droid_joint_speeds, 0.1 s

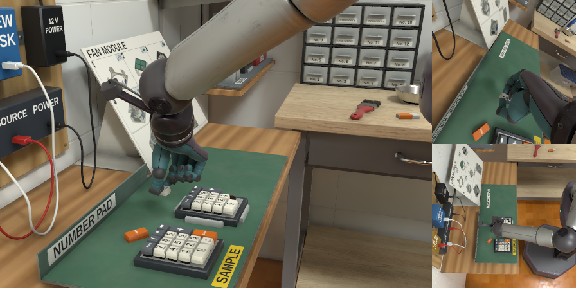R joints -72 83 -56 88 40 43 102, 528 186 56, 20 12 -97, 14 -99 -9, 6, tips 18 31 106, 18 59 108, 7 43 70, -10 41 63, -21 39 56. Torso joints 861. Base. Camera 106 791 398, 44 -83 -33, -88 -47 1

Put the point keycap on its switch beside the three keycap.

[0.03, -0.39, 0.54, 0.99, 0.22, -1.17, -0.71, 0.96, 0.000, 0.000, 0.000, 0.000, 0.000, 0.000, 0.000, 0.000, 0.000, 0.000, 0.000, 0.000, 0.000, 0.000, 0.000, 0.000, 0.000, 0.000, 0.00]
